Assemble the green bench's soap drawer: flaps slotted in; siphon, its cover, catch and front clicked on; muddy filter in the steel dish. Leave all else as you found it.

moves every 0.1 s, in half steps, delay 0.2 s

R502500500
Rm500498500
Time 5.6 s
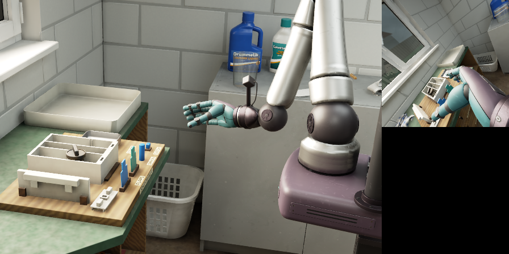C523 R504638597404528490490502599096t515488623i521606624m504606625r487607622l472604602e585547595

Ri498500500m500481499r500489501l500498501
Ri496500500m500456485r500458494l502476507
Ri495500500m502444462r502436467l506446496
Rm502458456r503448447l507438468
Ri498500500m502482468r502476456l504462454
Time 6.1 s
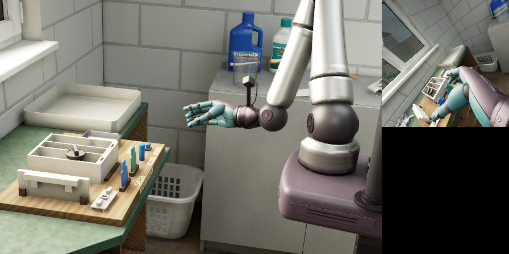C523 R504638597404528490490502599086t515488623i518605624m504573618r487578620l473590608e585547596

Rm501496486l502488462
Rm500499494l500500484
Rm500500496r500501495l501500494
Rm500500497r500500498 B504500500
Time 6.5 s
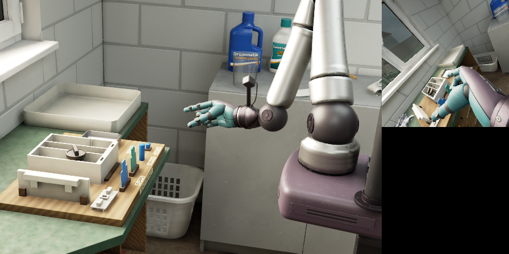C523 R504638597404528490490502599072t515488623i516605624m506544578r490540571l478539563e585547596

Rr500500498 B516500500
R498500500r500500498 B531500500
Rr500500498 B545500501
B555500501
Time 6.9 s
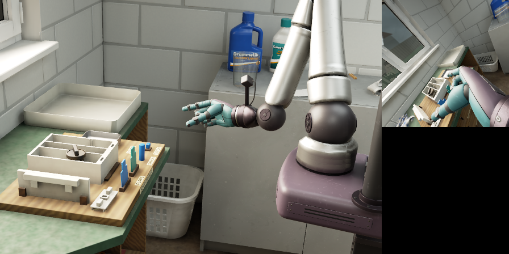C523 R500638599404527490490502599072t515488623i516605624m506544575r490540567l479539559e579547598

B560500501
B559500501
B554500501
B545500501
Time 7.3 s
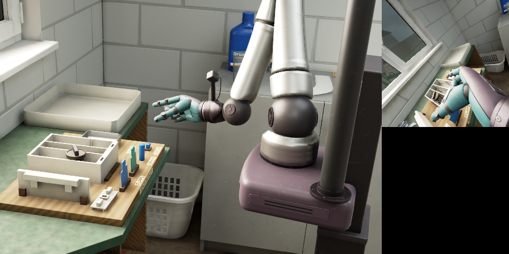C523 R478638606404528490490502599072t515488623i516605624m506544575r490540566l479539559e562547603

B532500500
B516500500
hold
hold
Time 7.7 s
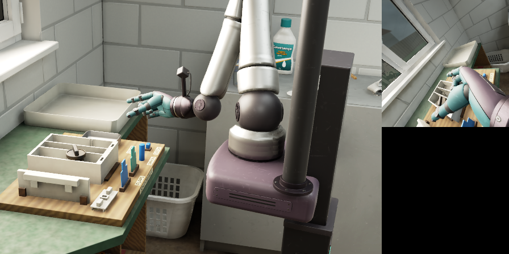C523 R461638611405528489490502599072t515488623i516605624m506544575r490540566l479539559e542546610

hold
hold
hold
hold
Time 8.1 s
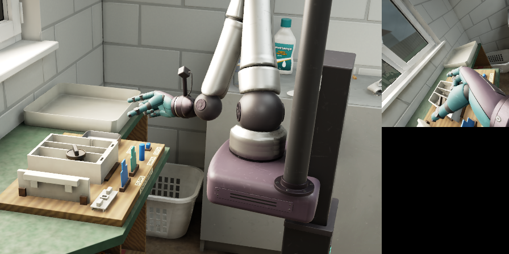C523 R462638611404528489490502599072t515488623i516605624m506544575r490540566l479539559e543547610

hold
hold
R498502500
R484508506502498496500
R459522517506496490500e485522528
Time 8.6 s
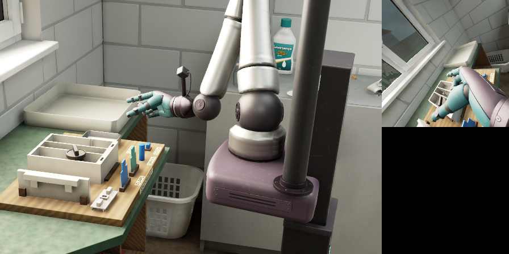C523 R462638611405528489490502599072t515488623i516605624m506544575r490540566l479539559e542547610

R429540526507492482500e473538547
R397560531511488476500e458558567
R373574532511484470500e444574574
R357586524511480466500e434586576
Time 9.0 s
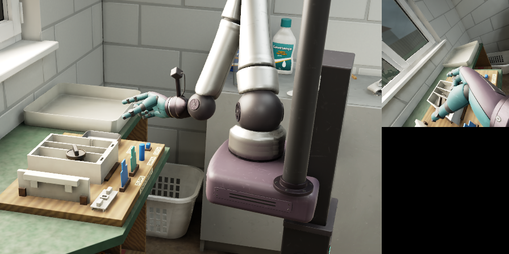C523 R457641613406532488488500599072t515488623i516605624m506544575r490540566l479539559e540549614

R352590514509478466500e428592570
R360590504505478468500e426594560
R378582494503478472500e431586546
R406566489501482478500e445572534
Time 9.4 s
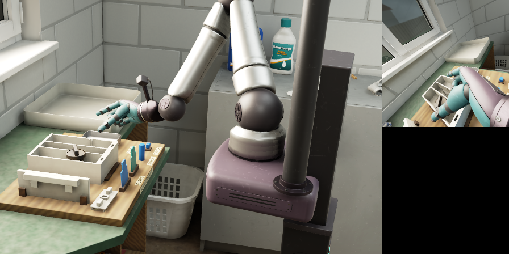C523 R436654617414548482479497598072t515488623i516605624m506544575r490540566l479539559e531561625

R438544488502486486500e461550519
R466524493e478528511
R486510496e488512504
Re496504502
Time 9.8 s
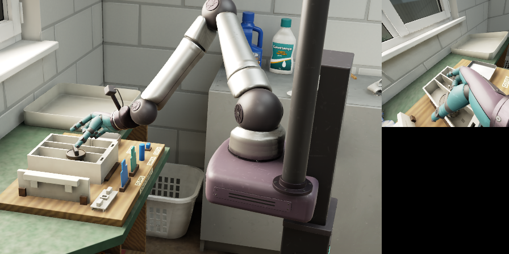C523 R420666616423558474468500595072t515488623i516605624m506544575r490540566l479539559e522573632

hold
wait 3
R504498498
hold
hold
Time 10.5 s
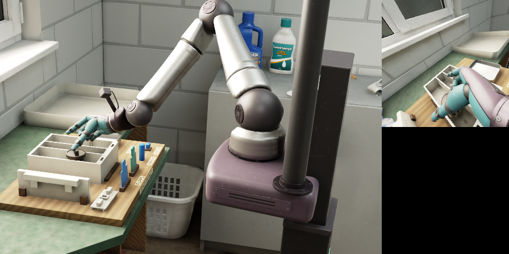C523 R418667616424560473467500594072t515488623i516605624m506544575r490540566l479539559e521575632

hold
R502498498
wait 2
R502512498500500498500t500511501i500489501
R502526498
R502540498t500513501i500486501
R502546498500498500500t500512500i500488500
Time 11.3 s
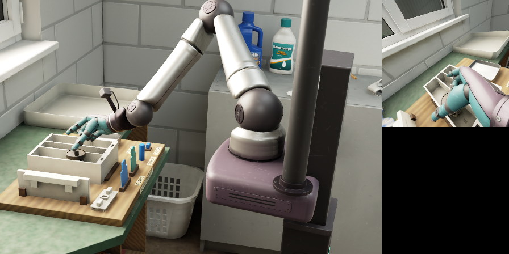C523 R418668616424560473467500594063t515493624i516599625m506544575r490540566l479539559e520576632

R502540500t500507500i499494500
R502532500t500505500i500495500
Rt500504500i500495500
Rt500518499i501482499m500500497r500501498l500501499
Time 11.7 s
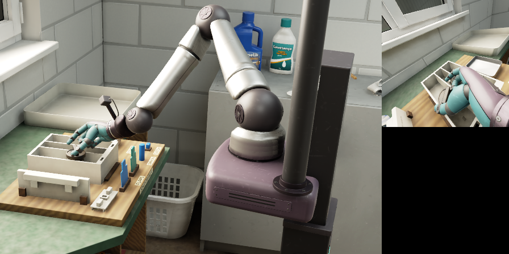C523 R418675616425560473466500594044t515506624i515586625m506544575r490540566l479539559e518582635

Rt501532495i502469494r500500497l500500497
Rt499500500i499504500m500499500r500500501l500500501
Ri499511501m500500502r500500501
Rt498495500i499513501m500500502l500500502
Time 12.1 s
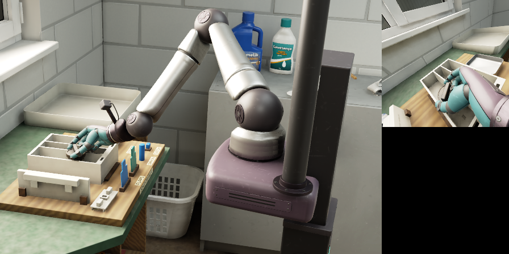C523 R418676615425560473466500594030t516514624i515573625m506544572r490540564l479539557e518583635

Ri500506500
Ri501500500
hold
Ri500495500
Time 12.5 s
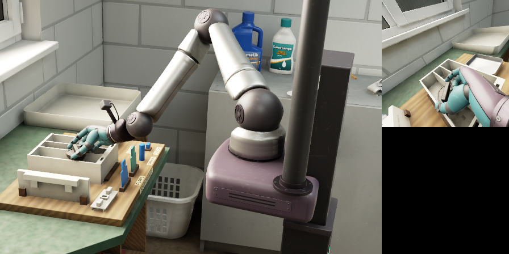C523 R418676616425560473466500594041t515508624i514586626m506544574r490540566l478539560e518583636

Ri500489500
Rt500501500i500489500
Rt501500500i500489500
Rt500507500i500497499m500500499
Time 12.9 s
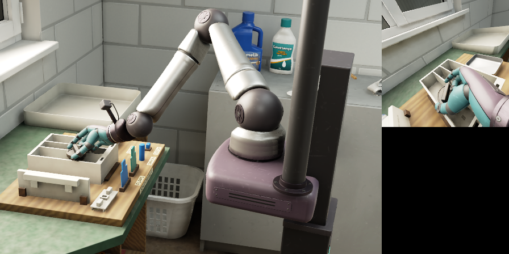C523 R418676616425560473466500594038t515508624i515578626m506544574r490540566l478539560e518583636

Rt501518499i501490497m500500497r500500497l501501498
Rt502528496i503480494
Rt501527495i503478493m500500497r500500497l501500497
R502496500t501530494i503474492m500500497r500500497l501500498
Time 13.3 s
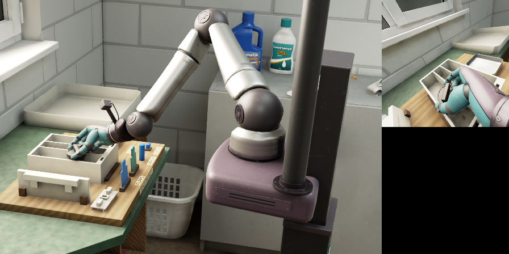C523 R418677616425560473466500594032t515511624i515572625m506544573r490540565l479539559e518583636

R502482502i503473492m500500497l500500498
R502466502m500500497r500500497l500500498
R504444502m500500497r500500497l500500498
R502430502t500530493i502478492m500500497l500501498
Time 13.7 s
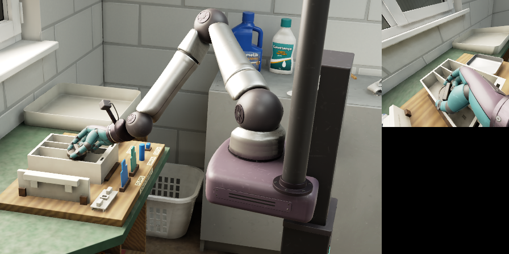C523 R418676615425560473466500594026t516514624i516568625m506544569r490540561l479540556e518581635

R502420502m500500497r500501497l500501498e529430467
R502416506e535430465
R503420536500490500500m500500497l500501498
R506428572500482500500
